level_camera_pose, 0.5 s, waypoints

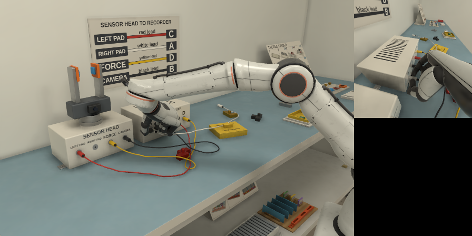R -93 445 1050, -31 86 41, 78 -1 62, 1, tips 23 50 155, 26 81 157, 9 63 89, -14 61 80, -31 59 72. Base. Camera 488, 0 35 94, 100 1 0
R477611512469586541578499562001t500500500i500500500m500500500r500500500l500500500 B500500500

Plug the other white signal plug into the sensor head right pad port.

R477611512469586541578499562006t501498500i499505499m500499515r500495511l501497510
